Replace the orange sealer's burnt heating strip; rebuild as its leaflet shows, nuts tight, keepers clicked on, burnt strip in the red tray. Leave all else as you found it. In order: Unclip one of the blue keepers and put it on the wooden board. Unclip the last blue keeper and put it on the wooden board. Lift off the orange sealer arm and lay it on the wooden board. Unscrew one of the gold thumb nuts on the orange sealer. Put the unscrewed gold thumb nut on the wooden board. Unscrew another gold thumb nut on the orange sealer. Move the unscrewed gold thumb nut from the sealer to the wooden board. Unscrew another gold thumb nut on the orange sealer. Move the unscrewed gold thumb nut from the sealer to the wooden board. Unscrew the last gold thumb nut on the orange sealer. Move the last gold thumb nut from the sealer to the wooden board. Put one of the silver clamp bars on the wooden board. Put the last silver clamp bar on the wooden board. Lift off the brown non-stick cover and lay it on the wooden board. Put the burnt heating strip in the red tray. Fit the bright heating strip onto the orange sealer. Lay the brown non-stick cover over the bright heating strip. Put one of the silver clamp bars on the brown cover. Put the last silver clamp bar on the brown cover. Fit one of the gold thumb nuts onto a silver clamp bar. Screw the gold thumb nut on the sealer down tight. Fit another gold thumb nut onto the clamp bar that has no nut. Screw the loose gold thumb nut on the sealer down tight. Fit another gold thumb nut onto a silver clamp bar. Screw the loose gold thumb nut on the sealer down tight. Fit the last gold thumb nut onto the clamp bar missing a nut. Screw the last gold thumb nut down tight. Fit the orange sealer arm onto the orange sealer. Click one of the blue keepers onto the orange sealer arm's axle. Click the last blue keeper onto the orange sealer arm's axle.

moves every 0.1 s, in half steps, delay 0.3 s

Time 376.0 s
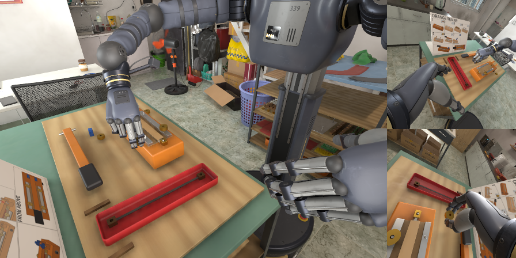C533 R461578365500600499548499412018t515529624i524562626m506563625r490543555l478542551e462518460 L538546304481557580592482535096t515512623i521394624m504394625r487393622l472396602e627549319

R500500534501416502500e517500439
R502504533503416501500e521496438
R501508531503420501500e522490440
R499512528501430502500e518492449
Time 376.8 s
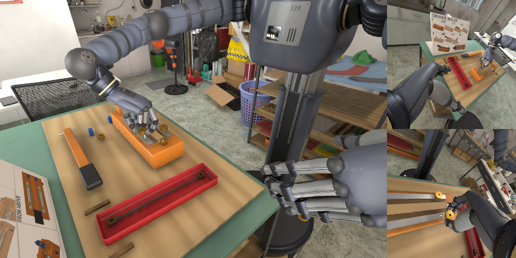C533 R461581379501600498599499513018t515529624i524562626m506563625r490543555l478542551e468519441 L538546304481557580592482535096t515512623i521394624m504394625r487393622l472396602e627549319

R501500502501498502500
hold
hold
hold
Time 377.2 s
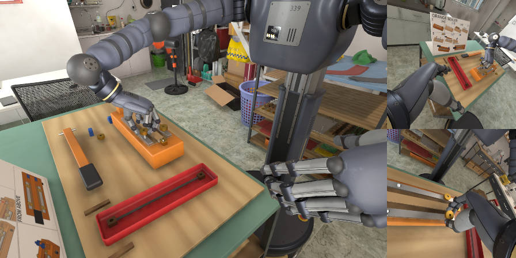C533 R461582380501600500596500527018t515529624i524562626m506563625r490543555l478542551e469519439 L538546304481557580592482535096t515512623i521394624m504394625r487393622l472396602e627549319

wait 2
R500502500
R500506500
R500510500
R500512500
R500510500
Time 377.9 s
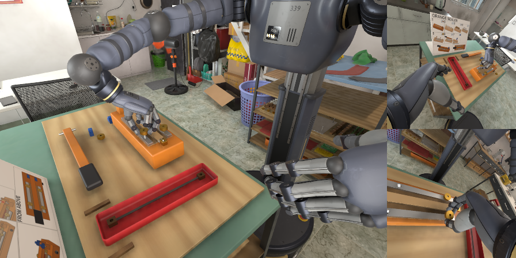C533 R461583380500600500596500527018t515529624i524562626m506563625r490543555l478542551e469520439 L538546304481557580592482535096t515512623i521394624m504394625r487393622l472396602e627549319

R501506502
hold
hold
hold
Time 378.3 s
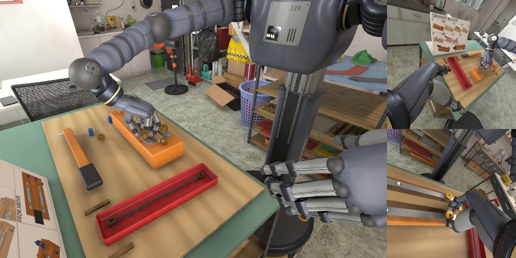C533 R461585380500600500596500527018t515529624i524562626m506563625r490543555l478542551e470521439 L538546304481557580592482535096t515512623i521394624m504394625r487393622l472396602e627549319

R500502500
hold
hold
R500502500500516500500
R500502500500536500500
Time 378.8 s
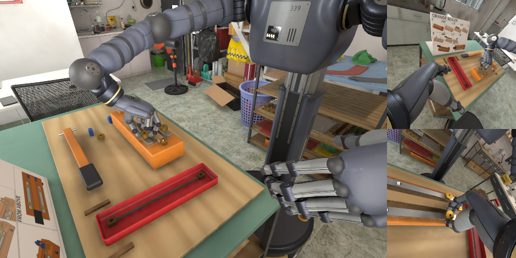C533 R461585380500600500596500527018t515529624i524562625m506563625r490543555l478542551e470521439 L538546304481557580592482535096t515512623i521394624m504394625r487393622l472396602e627549319

R499502503500564500500e472502565
R498502501500592500500
R498502501500604500500e467500607
R498502501499606498500
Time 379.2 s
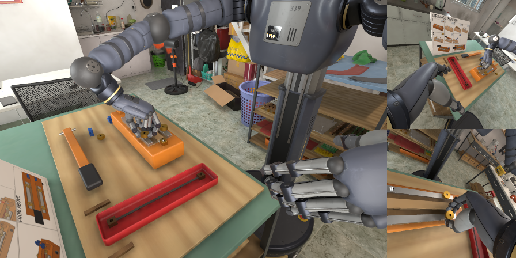C533 R461585380499600500600501500018t514529624i524562625m506563625r490543555l478542551e466521446 L538546304481557580592482535096t515512623i521394624m504394625r487393622l472396602e627549319

R498502501499604498500e483488603
R498502501497600499500
R498502501498586501500e492460561
R498502501500572500500
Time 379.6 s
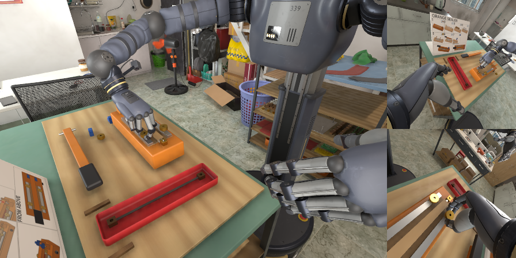C533 R461585380500600501571501429018t514529624i524562625m506563625r490543555l478542551e461520469 L538546304481557580592482535096t515512623i521394624m504394625r487393622l472396602e627549319

R498502501500566500500
R498502501498560501500
R499502503498556501500e500454500
R499502503499554498500
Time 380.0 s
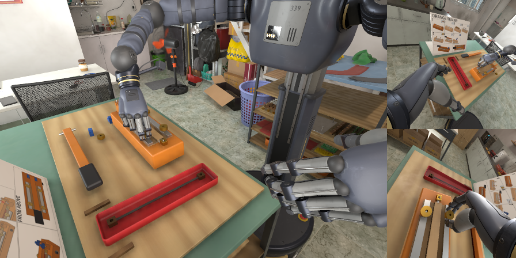C533 R461585380500600501520501402018t515529624i524562626m506563625r490543555l478542551e460511478 L538546304481557580592482535096t515512623i521394624m504394625r487393622l472396602e627549319

R501502502499552498500
R501502502502558499500
R500502500502570499500
R500502500501580502500e501526472
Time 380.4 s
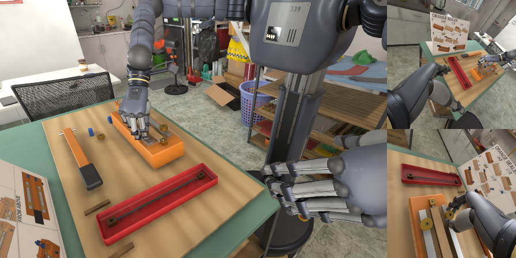C533 R461585380500600500479500402018t514530624i524562626m506564625r490543555l478542551e460506478 L538546304481557580592482535096t515512623i521394624m504394625r487393622l472396602e627549318

R500502500501592502500t503514496m501493498
R500502500500600500500e506522431
R500502500500604500500
R500502500503606501500e517520409
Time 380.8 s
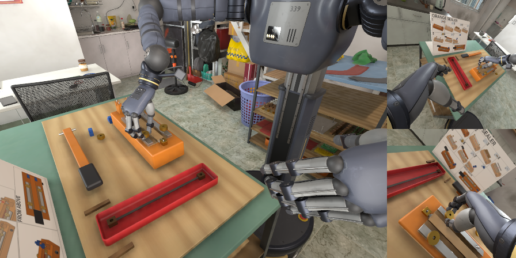C533 R461585380500600500427500431018t515529624i524562626m506564625r490543555l478542551e460511472 L538546304481557580592482535096t515512623i521394624m504394625r487393622l472396602e627549318

R500502500503606501500
R500502500502606499500
R500502500502606499500e531526422
R501502502502604499500e531494419
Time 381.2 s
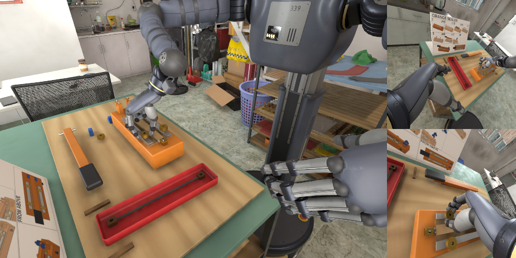C533 R461585380500600499400500504018t515529624i524562625m507563625r490543555l478542551e463516454 L538546304481557580592482535096t515512623i521394624m504394625r487393622l472396602e627549319

R501502502502604499500e532474421
R500502500502600499500e531488440
R500500500502566499500
R501500502501526497500
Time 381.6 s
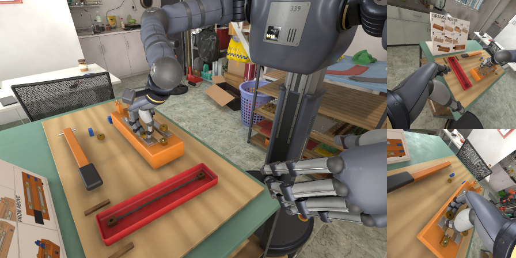C533 R461585380499600499433500574018t515529624i524561625m507563625r490543555l478542551e469516438 L538546304481557580592482535096t515512623i521394624m504394625r487393622l472396602e627549318

R501502502t504515495i498493498
hold
Rt503512496i499495498m499496498
R500502500500496500500t500505499i500498499m500498499
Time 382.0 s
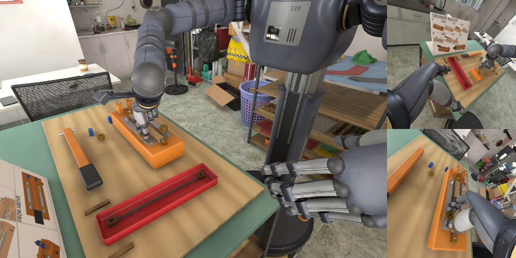C533 R461585380500600500458500591018t515529624i524561625m507563625r490543555l478542551e472517433 L538546304481557580592482535096t515512623i521394624m504394625r487393622l472396602e627549319

R500500500500488500500t499499500i501500500m500501500
R498500501499456498500t499498500i500502500m501502500
R498502501499418498500t499497500i500503500m500503500e477470533
R501500502500400500500t499496500i500504500m500504500
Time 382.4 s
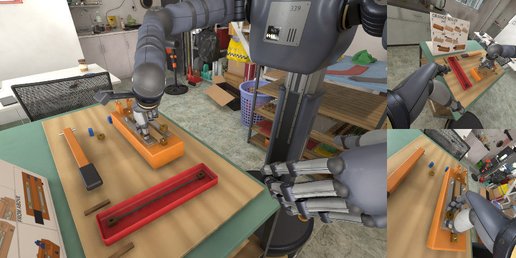C533 R461585380500600500454500589020t515528624i524563625m507564625r490543555l478542551e472517434 L538546304481557580592482535096t515512623i521394624m504394625r487393622l472396602e627549319

R501498502500398500500i500503500
R500498500500398500500t500499500i500503500m500502500r500498504l500499503e471466564
R500500500500396500500t500501500
R500500500499396498500i499501500r500498507l501498506e476472581
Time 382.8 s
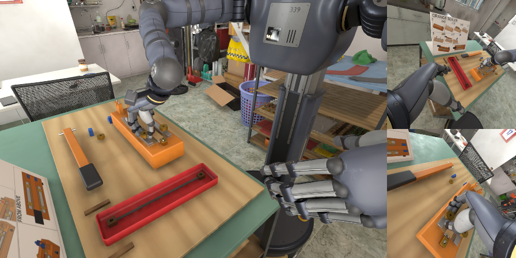C533 R461585380500600500408500538028t515524624i524567625m507568625r490543555l478542551e466510444 L538546304481557580592482535096t515512623i521394624m504394625r487393622l472396602e626549318

R500500500499398498500m499500500r500500504l500499503
R500498500497398499500r500500504l500500503e486478583
R501500502497398499500l500500502
R498498501497406499500r500500502
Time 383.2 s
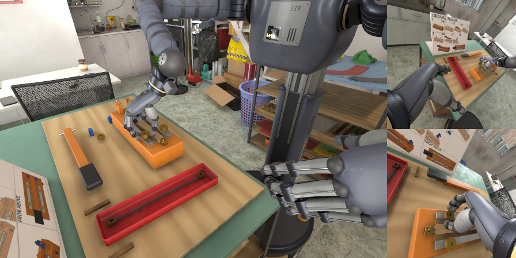C533 R461585380500600501408501460029t515524624i524568625m507568625r490541562l478540556e461504461 L538546304481557580592482535096t515512623i521394624m504394625r487393622l472396602e627549319

R498500501499416498500r500500502e500470534
R499500498499428498500l501500501e505452502
R498498496499446498500r500499501
R496496497499462498500
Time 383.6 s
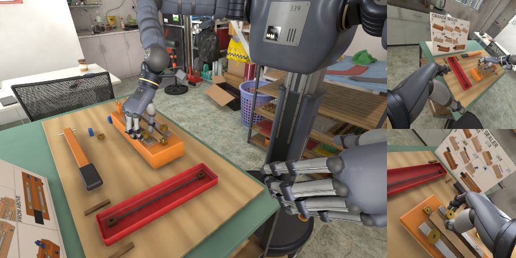C533 R462586381500600501458501409029t515524624i523568625m506569625r490541565l478540558e460499473 L538546304481557580592482535096t515512623i521394624m504394625r487393622l472396602e627549319

R496498500498466501500l500499501
R496500500498466501500e496518509
R499500498500466500500
R500500500500462500500e489572535
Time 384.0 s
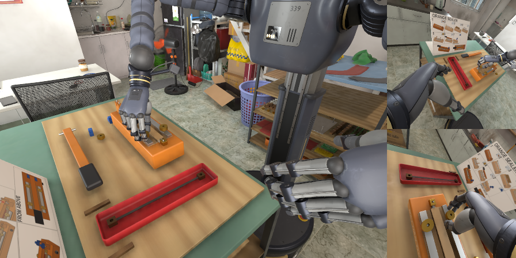C533 R461585381500600500492500400029t515524624i523568625m506569625r490540566l479540559e462491470 L538546304481557580592482535096t515512623i521394624m504394625r487393622l472396602e627549319

R500500500500450500500e491594530
R499500503500440500500e499596514
R499500503500434500500e504586495
R498500501500420500500
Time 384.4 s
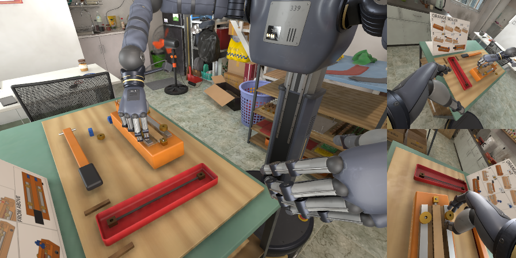C533 R461585380500600500522500403029t515524624i523568625m506569625r490540566l478539560e460506475 L538546304481557580592482535096t515512623i521394624m504394625r487393622l472396602e627549319

R500502500500404500500
R501500497500396500500
R501500497500394500500
R501498497500394500500e531496385
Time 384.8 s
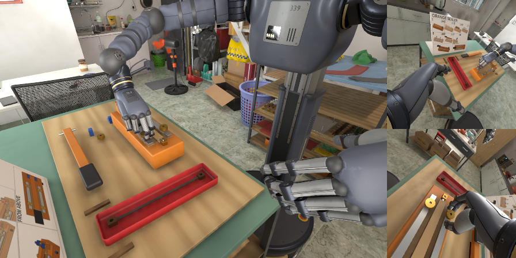C533 R461585381500600500574500433029t515524624i523568625m506569625r490540566l478539560e461520468 L538546304481557580592482535096t515512623i521394624m504394625r487393622l472396602e627549319

R502498499501400502500e535482392
R499496498501424502500
R499496498501452502500
R498498501502476504500
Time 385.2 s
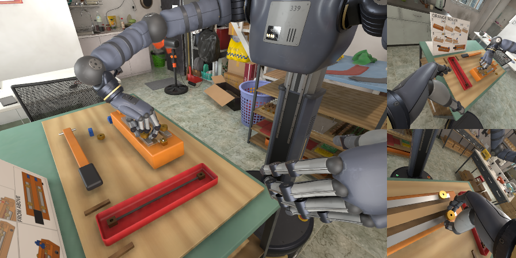C533 R461586381501600499600499505029t515524624i523568625m506569625r490540566l478539560e467521445 L538546304481557580592482535096t515512623i521394624m504394625r487393622l472396602e627549318

hold
hold
hold
Rt500504500i500496500m500496500
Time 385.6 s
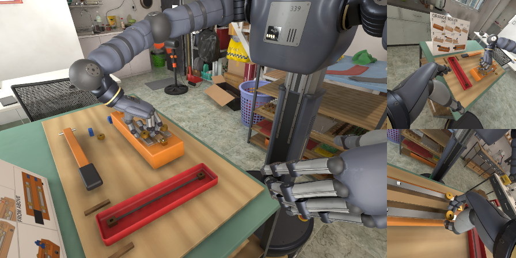C533 R461585381500600500596500528029t515524624i523568625m506569625r490540566l478539560e470520438 L538546304481557580592482535096t515512623i521394624m504394625r487393622l472396602e627549318

R502500499500502500500t500505500i500495500m500495500
R500500500500504500500i500495500m500495500
R500500500500506500500t500499500i500495500m500495500
R500500500500520500500t500501500i500499500m500499500
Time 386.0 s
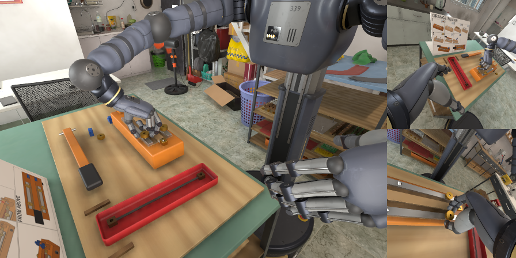C533 R461585380500600500596500527023t515527624i523565626m506565625r490540566l478539560e470520438 L538546304481557580592482535096t515512623i521394624m504394625r487393622l472396602e627549318

R500500500500538500500t501507499i500497499m500498499r500500499l501500499
R498500501500566500500t501512497i499496498m500496498r500500497l501500497e471496564
R498500501500590500500t502514496i499494498m500495497
R499500503498602501500r500500497l501500497
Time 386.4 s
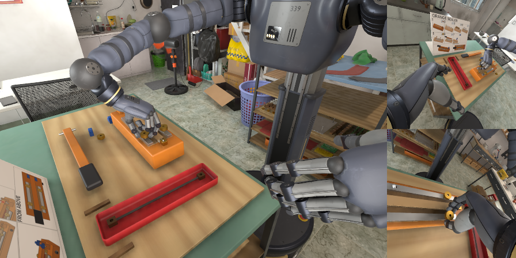C533 R461585380500600501599500511021t514527624i524563626m506563626r490540566l479539560e468521442 L538546304481557580592482535096t515512623i521394624m504394625r487393622l472396602e627549318

R501498502498604501500t503512497i499492498m500494498r500500497l501501497e475488614
R501498502497602499500
R501498502497598499500t504512497r500500497l500500498e488470579
R501498502500584500500l500500498e493456554
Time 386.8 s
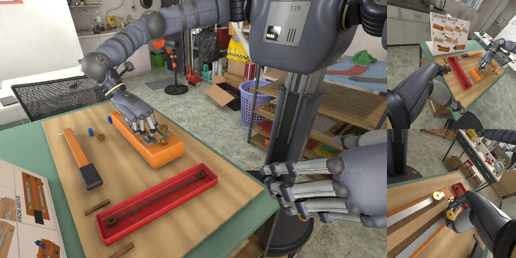C533 R461585380499600501581501442018t513530624i524563625m506563625r490540562l479539556e461519464 L538546304481557580592482535096t515512623i521394624m504394625r487393622l472396602e627549319

R501498502500568500500r500501497l500500498
R501498502498560501500e497452515
R501498502498556501500r500501498l500501499
R501498502500552500500e501460497
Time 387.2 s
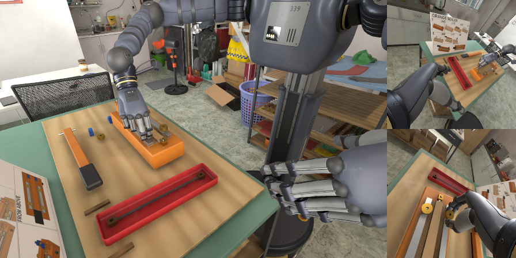C533 R461585380500600501530501405018t514530624i524563626m506562625r490540559l479540553e460511477 L538546304481557580592482535096t515512623i521394624m504394625r487393622l472396602e627549318

R503500501500550500500e500488504
R503500501501550502500t504512497r500501499l500501499
R503498501501554502500
R503500501501566502500
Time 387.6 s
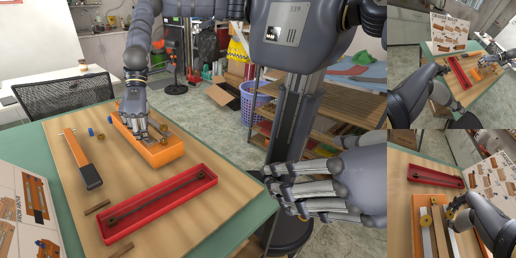C533 R461585380501600500490500401018t514530624i524563626m506563625r490541557l478541552e460504478 L538546304481557580592482535096t515512623i521394624m504394625r487393622l472396602e627549318

R502500499500576500500t505512497i498491498r499502499
R502498499501586502500e501522456
R502498499501596502500
R502498499501602502500
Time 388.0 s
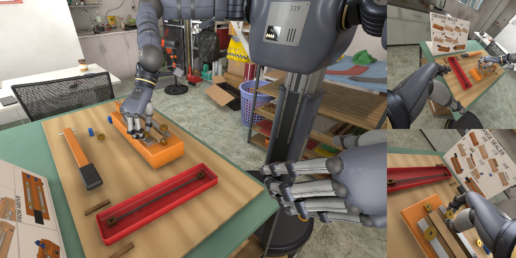C533 R461585381501600500444500417018t514530624i524563626m506563625r490542556l478541551e460509476 L538546304481557580592482535096t515512623i521394624m504394625r487393622l472396602e627549319

R501498497503606501500e515518410
R501498497503606501500
R501498497504604503500
R502498499503604501500e530526420
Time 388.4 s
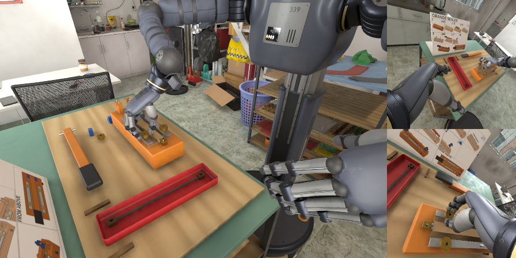C533 R461585381501600499402501479018t515529624i524563626m506562625r490543556l478542551e461514461 L538546304481557580592482535096t515512623i521394624m504394625r487393622l472396602e627549318

R502500499503604501500e532506421
R500500500503604501500e533478418
R499498498503604501500e534470425
R499498498503578501500
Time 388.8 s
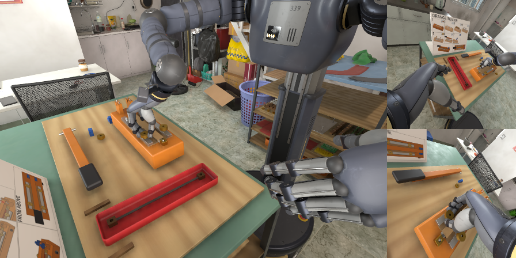C533 R461585381501600499417501555018t515529624i524563626m506562625r490543556l478542551e467518443 L538546304481557580592482535096t515512623i521394624m504394625r487393622l472396602e627548319

R499498498500534500500
R498498501500508500500
hold
Rt503513497i499492497m500496499
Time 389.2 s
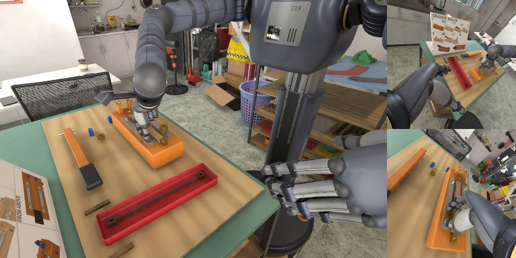C533 R461585380500600500457500590018t515529624i524563626m506562625r490543556l478542551e472516433 L538546304481557580592482535096t515512623i521394624m504394625r487393622l472396602e627549319

R499498498500498500500t501506499i499496499m500498500
R499498498500494500500t500499500i500501500m500500499
R498498501500466500500t500498500i500501500m500501499
R497498499500426500500t500497500i500502500m500503500e480468531
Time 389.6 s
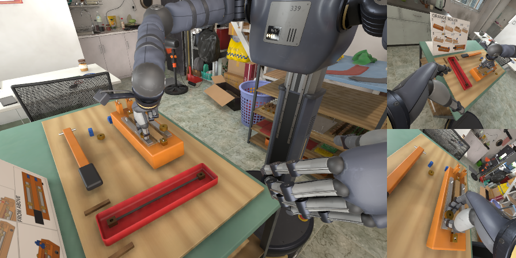C533 R461585380500600500457500590019t515529624i524563626m506562626r490543556l478542551e472516433 L538546304481557580592482535096t515512623i521394624m504394625r487393622l472396602e627549319

R499500498500404500500t500497500i500503500m500504500
R501500502500398500500t500497500i500504500m500503500
R501500502500396500500t500499500i500504500m500503500r500499502l500499501e470468562
R500498500500396500500r501496503l501497503
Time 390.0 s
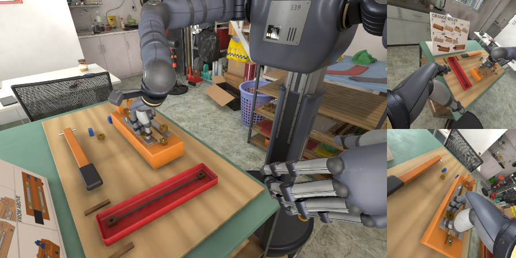C533 R461585380500600500420500561025t515526625i524566626m506565625r490543556l478542551e469511439 L538546304481557580592482535096t515512623i521394624m504394625r487393622l472396602e627548319

R501500502499398498500i500500499r500499505l501498505e476470577
R501500502499398498500r500499503l501499503
R500498500500398500500r500501505l500500502e483480582
R498498501499398498500l500501503
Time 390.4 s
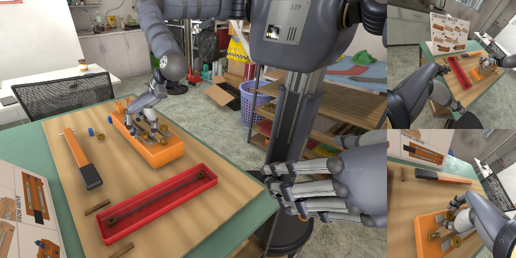C533 R461585380500600500401500485029t515524625i524569626m506568625r490540559l479539554e463504454 L538546304481557580592482535096t515512623i521394624m504394625r487393622l472396602e627549319

R499500503499402498500r500501503e495478562
R498502501497410499500r500500502l500500503
R497500499499422498500e505460513
R497498499499442498500r500499501
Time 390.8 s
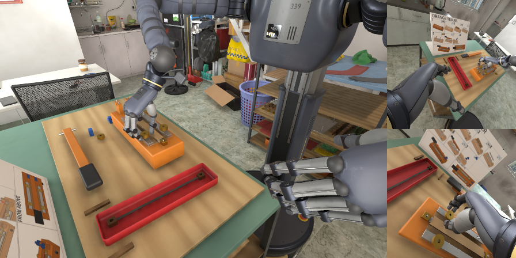C533 R462585381500600501440501420029t515524625i524569625m506568625r490541564l478540558e460499470 L538546304481557580592482535096t515512623i521394624m504394625r487393622l472396602e627548319

R496496497497458499500r500499501
R497498499499466498500e505480484
R497500499500468500500l501500500
R497500499498466501500e490546524
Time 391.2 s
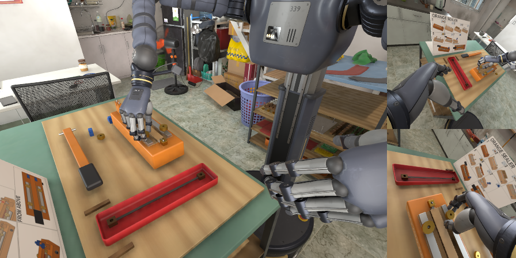C533 R462585381500600500484500401029t515524625i524569625m506568625r490541566l478539559e462491470 L538546304481557580592482535096t515512623i521394624m504394625r487393622l472396602e627549318

R498500501500462500500e487578539
R499500503500452500500e490594533
R498500501500442500500e497592515 Le499500498
R500500500500436500500e503580496
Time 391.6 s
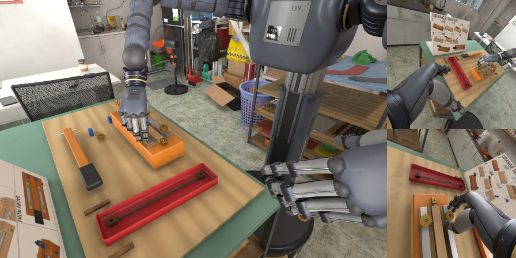C533 R461585380500600500510500401029t515524625i524569625m506568625r490540566l479539559e460499474 L538546304481557580592482535096t515512623i521394624m504394625r487393622l472396602e627549319

R500500500500422500500
R500502500500406500500
R502500499500398500500
R502500499500396500500
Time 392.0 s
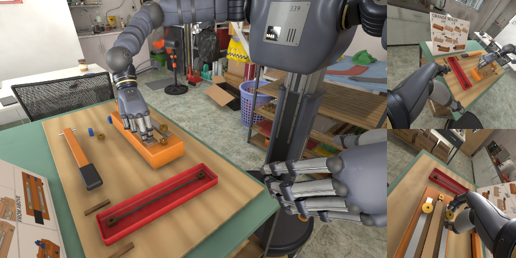C533 R461585381500600501557501418029t515524625i524569625m506568625r490540566l479539559e460517473 L538546304481557580592482535096t515512623i521394624m504394625r487393622l472396602e627549318

R499500498500396500500e529502386
R502500499500396500500e537488387
R502498499501418502500
R499498498502446504500
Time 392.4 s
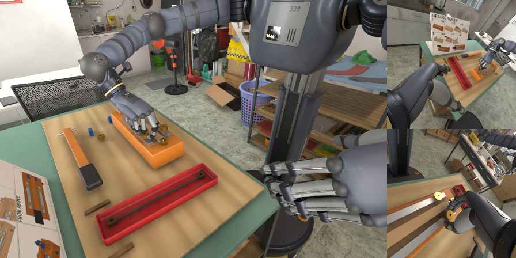C533 R461585381501600500598499482029t515524625i524569625m506568625r490540566l479539559e465521452 L538546304481557580592482535096t515512623i521394624m504394625r487393622l472396602e627549318

R498500501502472504500t500501500
hold
R496500502
hold
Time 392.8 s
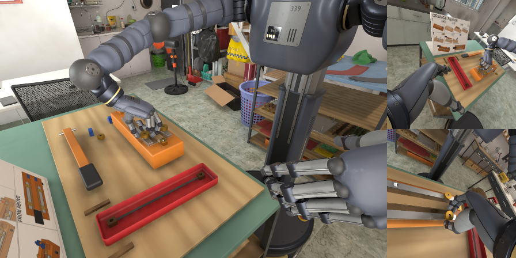C533 R462585380501600500596499527029t515524625i524569625m506568625r490540566l479539559e470520438 L538546304481557580592482535096t515512623i521394624m504394625r487393622l472396602e627549318

Rt500503500i500498500m500497500
Rt500506500i500496500m500495500
Ri500496500m500495500
R500500500500502500500t500500499i500496500m500495500
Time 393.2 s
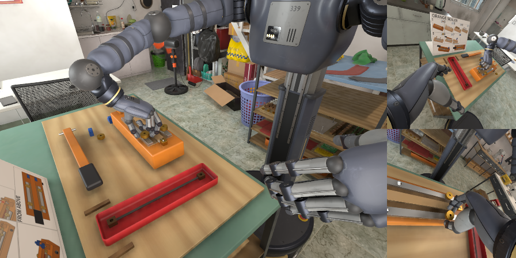C533 R461585380500600500596500527027t515526625i524568625m506568625r490540566l479539559e470520438 L538546304481557580592482535096t515512623i521394624m504394625r487393622l472396602e627549318

R502500499500506500500i500496500m500499499
R500500500500518500500i500496500m500500499
R500500500500532500500t500504499i499500500m500498499e486496533
R498500501500558500500t500510498i499499499m500495499r500500498l500500499
